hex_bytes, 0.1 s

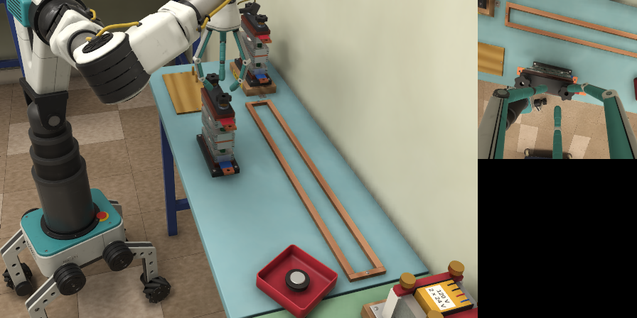R -19 586 1045, 0 100 1, 0 1 -100, 46, tips 0 -29 200, 25 15 200, -25 15 199. Camera 828, 2 61 79, 100 -4 0

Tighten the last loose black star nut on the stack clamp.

7F780C85F7FE7FC582BED8008107FF7EE7F87FF80F7F3801
